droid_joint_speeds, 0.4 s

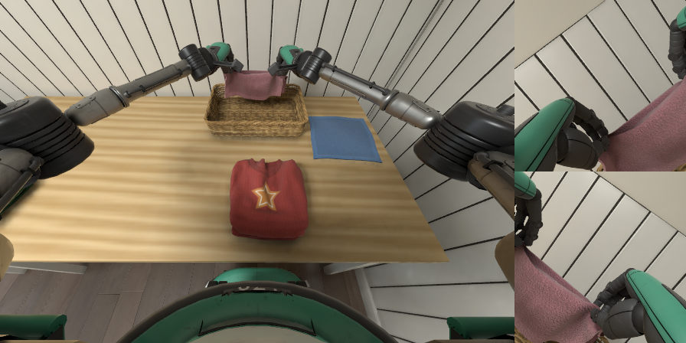R joints 82 25 -79 63 25 -27 57, 777 -83 197, 54 16 -82, 80 18 57, 0, tips 18 46 122, 19 62 127, 3 56 125, -12 51 121, -27 54 109. L joints 83 26 -80 63 25 -29 59, 781 98 203, 55 -13 -82, -81 16 -57, 0, tips 18 -46 121, 21 -62 126, 4 -59 125, -13 -53 122, -28 -54 109. Torso joints 258. Base. Head 0 49. Camera 124 0 501, 57 0 -82, 0 -100 0

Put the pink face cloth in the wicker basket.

[-0.18, -0.22, 0.15, -0.43, -0.42, 0.30, 0.14, 1.00, 0.000, 0.000, 0.000, 0.000, 0.000, 0.000, 0.000, 0.000, 0.000, 0.000, 0.000, 0.000, 0.000, 0.000, 0.000, -0.18, -0.26, 0.14, -0.47, -0.43, 0.33, 0.14, 1.00, 0.000, 0.000, 0.000, 0.000, 0.000, 0.000, 0.000, 0.000, 0.000, 0.000, 0.000, 0.000, 0.000, 0.000, 0.000, 0.000, 0.000, 0.000, 0.000, 0.00, 0.00]
